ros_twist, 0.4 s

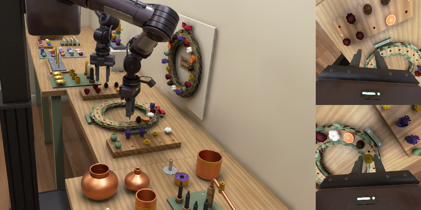R 322 -116 80, 0 0 -100, -60 -80 0, 30. L 280 201 118, 0 0 -100, 87 -49 0, 38. Base. Camera -73 -1307 664, 37 84 -40, 93 -37 7

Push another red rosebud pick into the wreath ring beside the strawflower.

right_twist: {linear: {x: -0.001, y: 0.002, z: 0.001}, angular: {x: 0.00, y: 0.00, z: 0.00}}
right_gripper: {position: 0.000}
left_twist: {linear: {x: -0.026, y: 0.104, z: -0.072}, angular: {x: 0.00, y: -0.02, z: 0.50}}
left_gripper: {position: 0.038}
cmd_vel: {linear: {x: 0.000, y: 0.000}, angular: {z: 0.000}}
